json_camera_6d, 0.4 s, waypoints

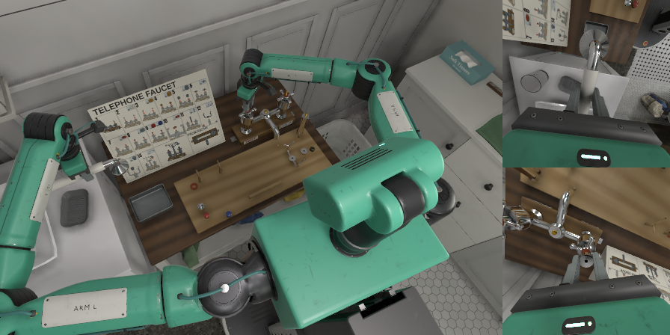R -11 -238 1190, -7 47 88, -47 76 -44, 25. L -456 14 862, -7 46 88, 49 78 -38, 23. Base. Camera 1141, 7 -46 -88
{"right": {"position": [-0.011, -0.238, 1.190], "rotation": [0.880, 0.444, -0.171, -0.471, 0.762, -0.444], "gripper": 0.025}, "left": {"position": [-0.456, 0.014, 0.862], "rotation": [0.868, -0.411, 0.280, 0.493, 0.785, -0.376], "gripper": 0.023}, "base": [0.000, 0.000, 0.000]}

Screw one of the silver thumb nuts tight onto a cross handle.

{"right": {"position": [-0.012, -0.236, 1.194], "rotation": [0.880, 0.444, -0.170, -0.471, 0.763, -0.443], "gripper": 0.000}, "left": {"position": [-0.456, 0.014, 0.862], "rotation": [0.868, -0.411, 0.279, 0.493, 0.785, -0.376], "gripper": 0.000}, "base": [0.000, 0.000, 0.000]}
